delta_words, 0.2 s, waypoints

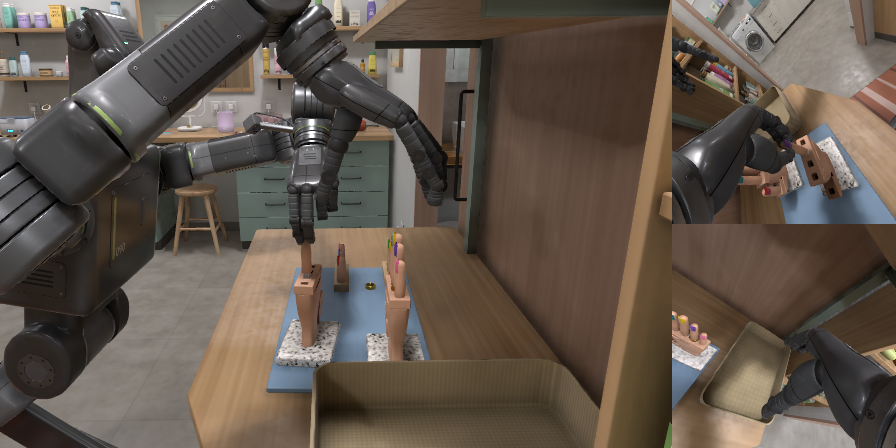R 43 132 541, 1 100 -1, 100 -1 -5, 96, tips 15 -12 123, 21 106 124, 4 106 125, -13 107 122, -28 104 102. L -49 257 771, 5 100 -4, 4 4 100, 7, tips 16 -35 124, 23 -58 125, 7 -56 125, -10 -43 57, -22 -42 51. Camera 475, 0 30 95, 100 1 0

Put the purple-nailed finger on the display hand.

R right 0 tipaway 0 L down 10 close 7t499492498i500503499m500506497r500499499l500500500
